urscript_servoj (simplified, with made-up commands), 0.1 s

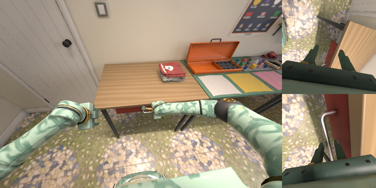R joints 64 31 -98 87 48 -67 9, 526 -160 709, 45 -1 -89, 89 -2 45, 31. L joints 36 44 -45 132 72 -115 7, 433 192 884, 43 -7 -90, 90 1 43, 59. Torso joints 312. Base. Head -8 48. Camera 155 -11 1346, 66 -9 -74, -14 -99 0
right: servoj([1.1191, 0.5429, -1.7105, 1.5245, 0.8450, -1.1762, 0.1657])
right: rq_move(184)
left: servoj([0.6243, 0.7693, -0.7869, 2.2977, 1.2554, -2.0142, 0.1301])
left: rq_move(119)
set_torso([0.312])
set_base([0.000, 0.000, 0.0000])
set_head([-0.1386, 0.8365])

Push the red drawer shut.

right: servoj([1.1361, 0.5796, -1.7004, 1.6200, 0.8713, -1.2476, 0.2029])
